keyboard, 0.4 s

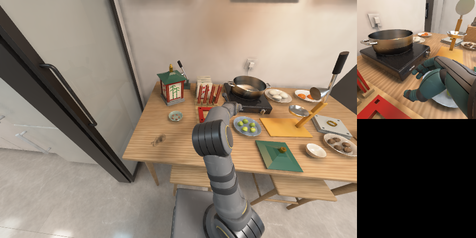R 332 493 578, -8 71 70, 99 0 12, 38, tips 12 14 104, 20 64 105, 5 64 105. Base. Head 6 46. Camera 613, 0 72 70, 100 0 0

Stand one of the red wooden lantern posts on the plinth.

> a53 f29 w70 i11 e5 j1
